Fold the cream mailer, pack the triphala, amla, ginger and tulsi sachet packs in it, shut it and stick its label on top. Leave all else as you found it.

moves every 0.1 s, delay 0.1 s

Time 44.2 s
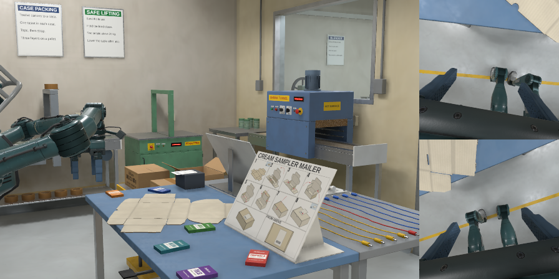C507 R407579622500600499535499406110e410536549 L364593703500600500535500406110e299550739

hold
R500497500 L500497500
R500490500e500491500 L500490500e500491500
R500482500e500482500 L500482500e500482500
R500477500e500478500 L500477500e500478500
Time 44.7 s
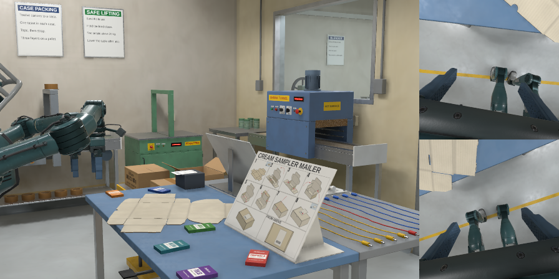C507 R407574622500600499535499406110e410532549 L364588703500600500535500406110e299546739

R500476500e500478500 L500476500e500478500
R500478500e500478500 L500478500e500478500
R500484500e500480499 L500483500e499480500
R500492500e501488499 L500492500e499488500
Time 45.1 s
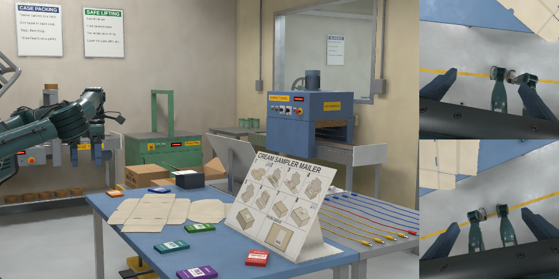C507 R407565622500600499535499406110e410522549 L364579703500600500535500406110e299536739

hold
hold
hold
hold
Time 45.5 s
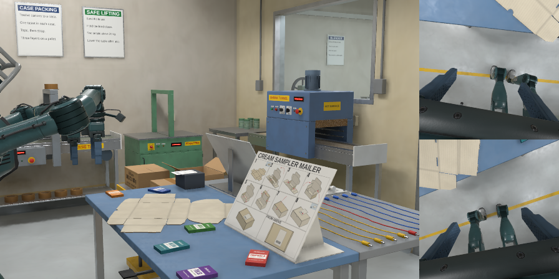C507 R407564622500600499535499406110e410521549 L364578703500600500535500406110e299535739

hold
B501502499
B502505498
B504509495
B506513493
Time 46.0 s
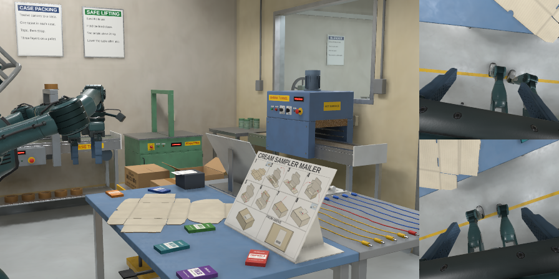C507 R407564623500600499534499406110e409521550 L365578705500600500535500406110e301535741

B508517491
B510521490
B511524488
B513527486
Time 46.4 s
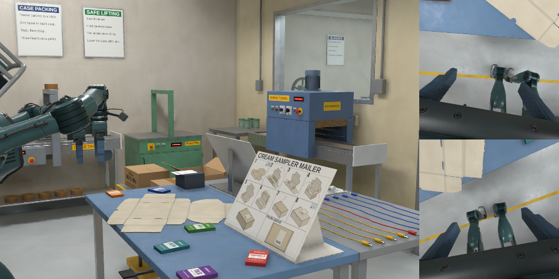C507 R409564630500600499531499405110e409521557 L369578713500600500532500405110e306535751

B514529485
B515532484
B516534483
B517535482
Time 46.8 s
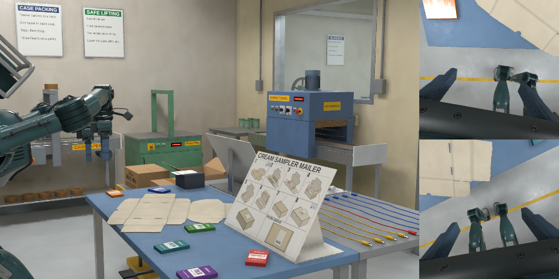C507 R411564640500600499526499403110e408521567 L376578725500600500527500404110e315535766

B517536481
B518537481
B518537481
B518537481
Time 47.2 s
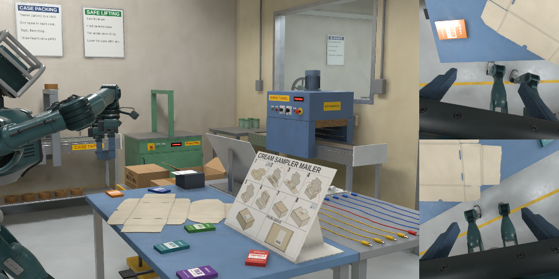C507 R415564652500600499520499402110e407521579 L385578738500600500521500402110e326535783

B517536481
B516535482
B516533483
B515531484
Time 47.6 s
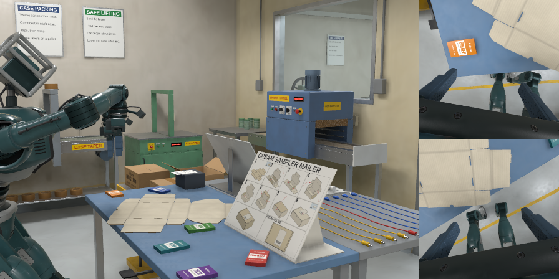C507 R419564663500600499515499401110e407521590 L394578751500600500516500401110e338535799

B514529485
B512527486
B511524488
B509520490
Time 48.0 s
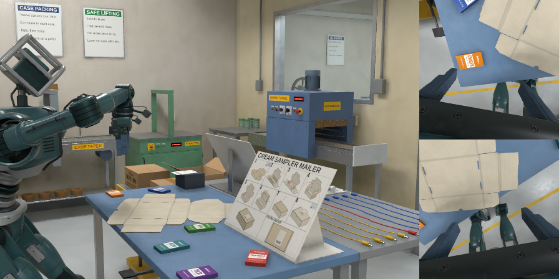C507 R423564671499600499511499401110e408521599 L401578760500600500511500401110e347535811

B508516492
B506512494
B504508495
B502504497
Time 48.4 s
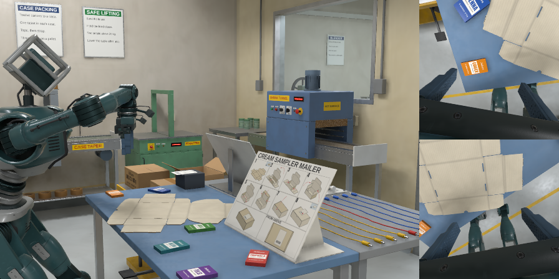C507 R425564675499600499509499400110e408521603 L405578765500600500509500400110e352535816

hold
hold
hold
hold
L516508489500502500491
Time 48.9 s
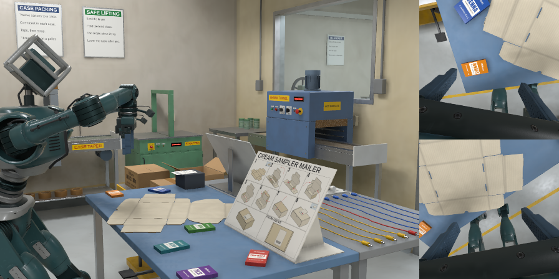C507 R425564675499600499508499400110e408521603 L405578764500600500509500400110e352535816

L532516478500504500479
L540520472500504501500
L542521471500504500482
L540521472500505499500
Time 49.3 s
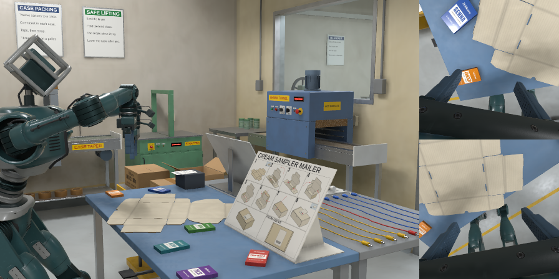C507 R425564675499600499508499400110e408521604 L419585755499600500504500400085e370535808

L535518475500504499500e533502475
L521510485e519500484
L507503495499501499500e505499495
hold
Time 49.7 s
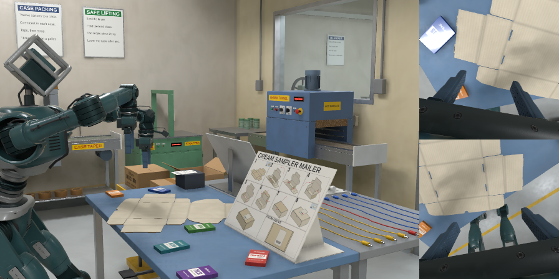C507 R425564675499600499508499400110e408521604 L432591747500600500500500400080e380535801

L500500500500500500500
L501500500
hold
hold
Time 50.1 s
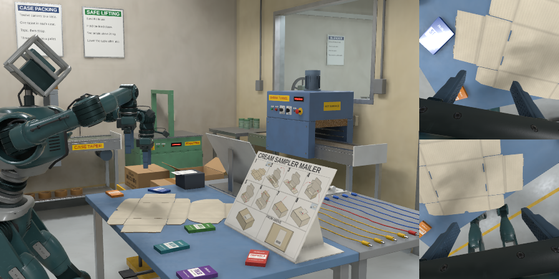C507 R425564675499600499508499400110e408521604 L432591747500600500499500400080e380535801

R499500501
R497501503502502502500
R494501506504503504500
R492501509506505506500
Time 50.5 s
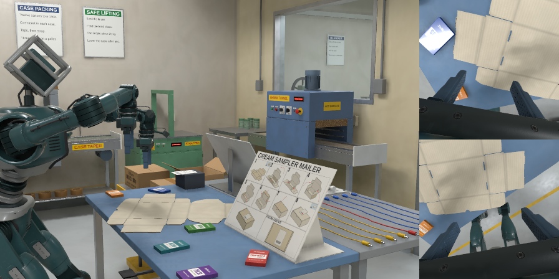C507 R424564676496600502506502400110e408522603 L432591747500600500499500400080e380535801

R488501512508507508500
R485500515510509510500e500505495
R483498518512511512500e499505494
R480496520513513515500e500508494
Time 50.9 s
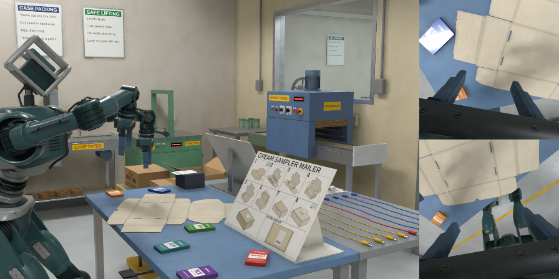C507 R417564683483597518491516402110e409525602 L432591747500600500499500400080e380535801

R478492523513515519500e501512494
R478487524514517522500e501512495
R478481525514519526500e500513493
R479475525514521530500e499514491
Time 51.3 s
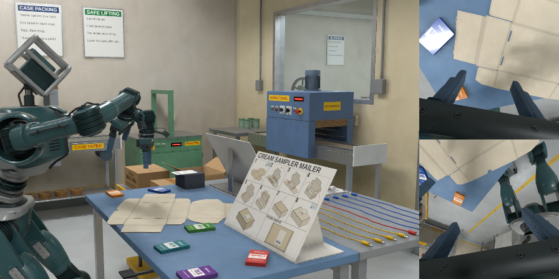C507 R407559693460581543459526413110e409530599 L432591747500600500499500400080e380535801

R482468524514522533500e498514490
R487461522513522537500
R493456519511522542500
R501452515510522546500
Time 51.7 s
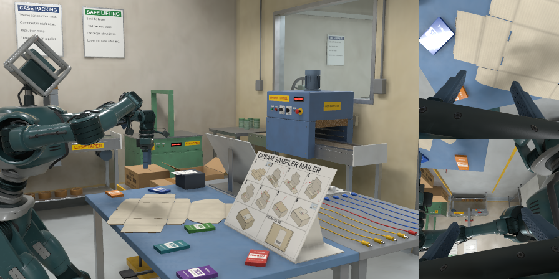C507 R401542703444543571422503437110e408536595 L432591747500600500499500400080e380535801

R511449511509521550500
R522448505508520555500
R532451499507518559500
R542456492507515562500
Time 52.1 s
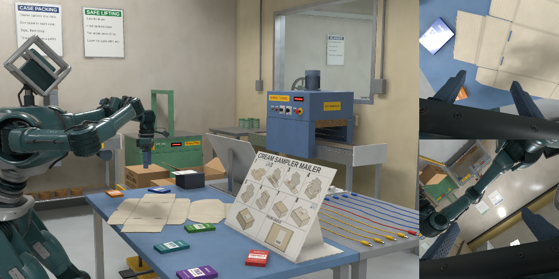C507 R409520706455492589429442460110e406545590 L432591747500600500499500400080e380535801

R551464486508512565500
R559475481508510568500
R562488479508507570500
R559501481509503570500
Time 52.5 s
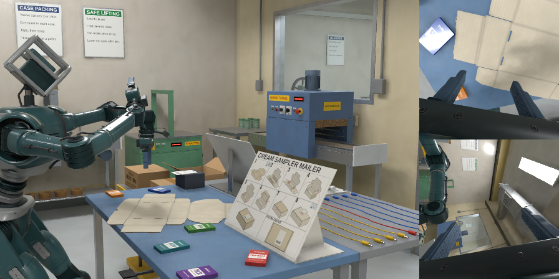C507 R434508699498459591508409459110e403552585 L432591747500600500499500400080e380535801

R550511488509499568500
R539517496509497564500
R528521503508496560500
R520527509507497558500e504503506
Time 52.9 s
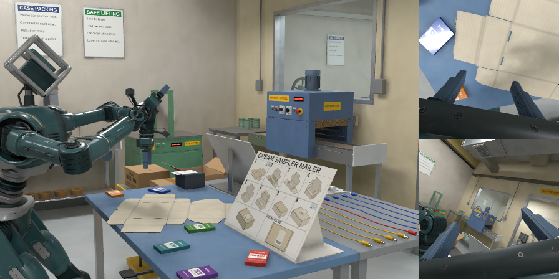C507 R452515697534467588580461455110e402555585 L432591747500600500499500400080e380535801

R516535511505500556500e505502507
R515543508501504552500e505501507
R513551503496507546500e505501508
R509556498491509539500e504501506
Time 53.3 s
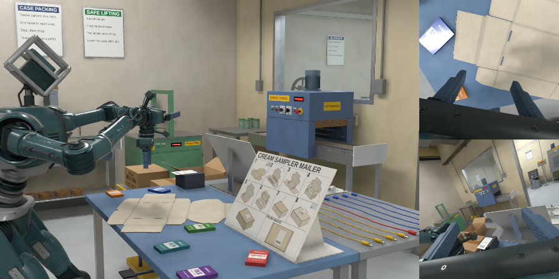C507 R459533701551503586582530450110e404556588 L432591747500600500499500400080e380535801

R505558492487510534500e503502505
R501556487485511530500e503501505
R495554484484510528500e503501505
R489551481484509526500e503503506
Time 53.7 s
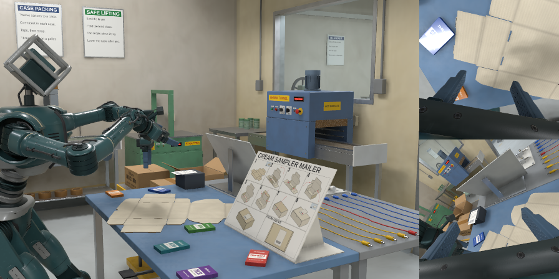C507 R459558696552546572553549431110e405557590 L432591747500600500499500400080e380535801

R485547479484509525500e502501503
R481542478484509523500e503499505
R479536477484508521500e503501506
R478531476484507520500e503502506
